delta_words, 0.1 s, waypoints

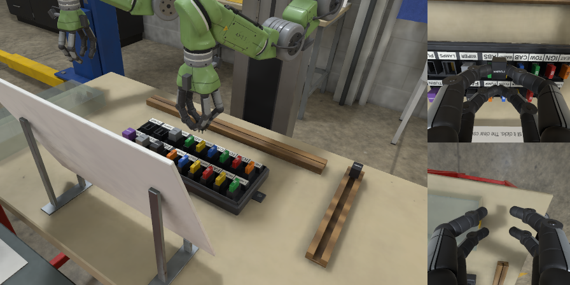R -421 414 1018, 0 100 0, 39 0 92, 32, tips 18 -24 146, 18 24 146, -18 24 146, -18 -24 146. L -21 416 646, 1 100 0, 84 -1 -55, 14, tips 18 15 145, 18 -15 146, -18 -5 145, -18 3 145. Base. Camera 530, 2 59 80, 100 -4 0

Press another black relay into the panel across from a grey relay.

R right 0 cw 1 open 1t500500500i500500500m500500500r500500500 L left 103 down 13 away 36 tipleft 1 close 14t500462474i500552456m500548452r500452451 B499500500
